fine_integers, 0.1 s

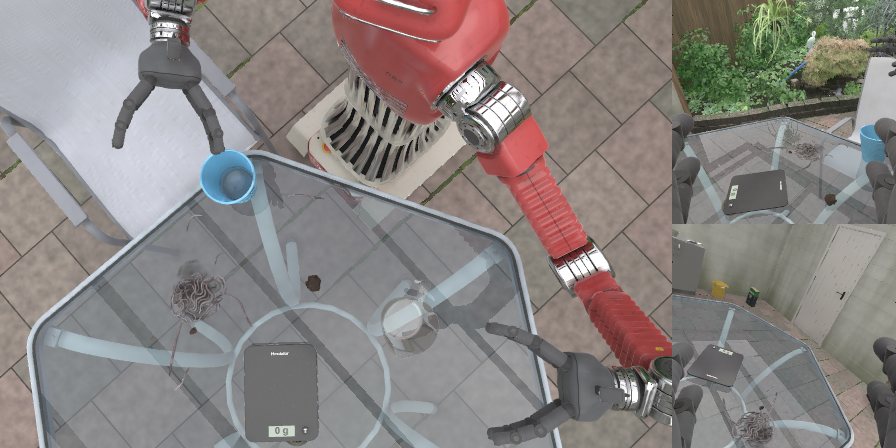R 516 -69 422, 68 72 -11, 69 -59 42, 126, tips 18 -74 147, 18 74 147, -18 74 147, -18 -74 147. L 391 528 453, 71 -69 -10, -70 -70 -13, 126, tips 18 74 147, 18 -74 147, -18 -74 147, -18 74 147. Camera 445 248 1164, -5 -6 -100, -74 67 -1
51631,-6925,42153,-17577,-12638,-19078,12610,1842,-7382,14668,1842,7362,14674,-1842,7362,14674,-1842,-7363,14674,39091,52766,45297,18596,-9025,17679,12610,1842,7401,14657,1842,-7410,14652,-1842,-7410,14652,-1842,7409,14653

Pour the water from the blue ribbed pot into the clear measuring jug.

51569,-6927,43917,-17576,-12640,-19090,12610,1842,-7381,14669,1842,7362,14675,-1842,7362,14674,-1842,-7362,14675,39060,52747,45277,18598,-9038,17682,12610,1842,7402,14656,1842,-7410,14652,-1842,-7410,14652,-1842,7410,14652
